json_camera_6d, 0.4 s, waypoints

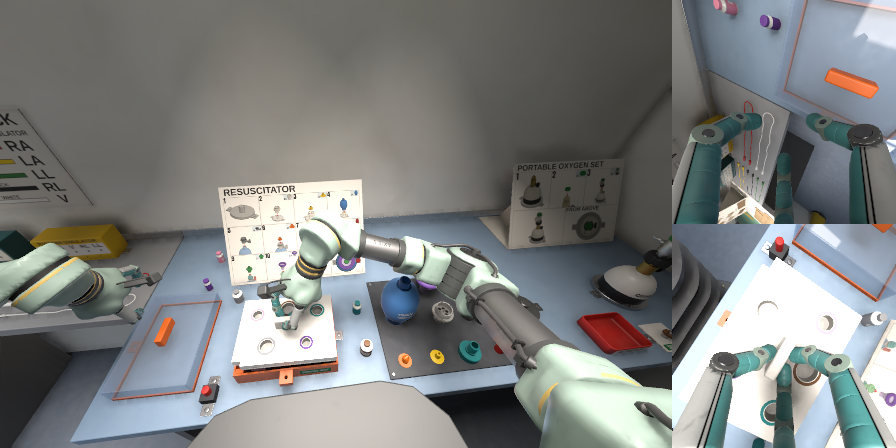R -113 214 548, -39 81 43, -17 -52 83, 15, tips 0 -18 147, 12 8 145, -12 7 145. L -469 169 537, -27 40 87, 71 69 -10, 57, tips 0 37 147, 32 -18 147, -32 -18 146. Base. Camera 616, 0 -77 -63
{"right": {"position": [-0.113, 0.214, 0.548], "rotation": [-0.905, -0.252, -0.342, -0.169, -0.524, 0.834], "gripper": 0.015, "thumb": [0.000, -0.018, 0.147], "index": [0.012, 0.008, 0.145], "middle": [-0.012, 0.007, 0.145]}, "left": {"position": [-0.469, 0.169, 0.537], "rotation": [0.647, -0.596, 0.477, 0.713, 0.694, -0.101], "gripper": 0.057, "thumb": [0.000, 0.037, 0.147], "index": [0.032, -0.018, 0.147], "middle": [-0.032, -0.018, 0.146]}, "base": [0.000, 0.000, 0.000]}

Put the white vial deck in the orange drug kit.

{"right": {"position": [-0.113, 0.216, 0.551], "rotation": [-0.905, -0.253, -0.341, -0.168, -0.526, 0.834], "gripper": 0.000, "thumb": [0.000, -0.010, 0.143], "index": [0.010, 0.002, 0.144], "middle": [-0.011, 0.002, 0.144]}, "left": {"position": [-0.469, 0.169, 0.537], "rotation": [0.649, -0.594, 0.475, 0.712, 0.694, -0.104], "gripper": 0.058, "thumb": [0.000, 0.036, 0.147], "index": [0.032, -0.018, 0.147], "middle": [-0.031, -0.018, 0.146]}, "base": [0.000, -0.001, 0.001]}
